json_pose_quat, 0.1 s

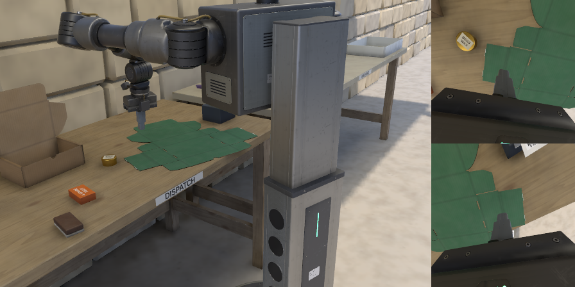R 497 -211 132, 11 0 -99, 2 -100 0, 0. L 499 205 132, 12 0 -99, -4 -100 0, 0. Base. Camera -861 831 645, 76 -53 -37, -58 -81 -3
{"right": {"position": [0.497, -0.211, 0.132], "rotation": [0.001, 0.998, 0.012, 0.057], "gripper": 0.000}, "left": {"position": [0.499, 0.205, 0.132], "rotation": [0.000, -0.998, 0.019, -0.059], "gripper": 0.000}, "base": [0.000, 0.000, 0.000]}

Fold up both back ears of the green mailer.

{"right": {"position": [0.539, -0.214, 0.082], "rotation": [-0.001, 0.999, 0.020, 0.026]}, "left": {"position": [0.541, 0.204, 0.083], "rotation": [0.000, -0.999, 0.032, -0.028]}}
